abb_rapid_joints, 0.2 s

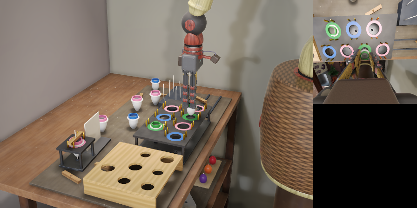R joints 2 12 45 106 0 17 -2, 451 -14 146, 0 0 -100, 0 -100 0, 29. Torso joints 419. Base. Camera 89 1158 687, 36 -84 -41, -92 -39 0
MoveAbsJ [2.0,11.7,44.9,106.0,-0.2,17.4,-2.0], vmax, fine, tool0;
g_MoveTo 29.1;
Set_torso [419.3];
Set_base [0.0,0.0,0.0];

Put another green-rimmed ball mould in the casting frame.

MoveAbsJ [1.9,12.5,45.2,105.5,-0.2,16.8,-1.9], vmax, fine, tool0;
g_MoveTo 23.6;
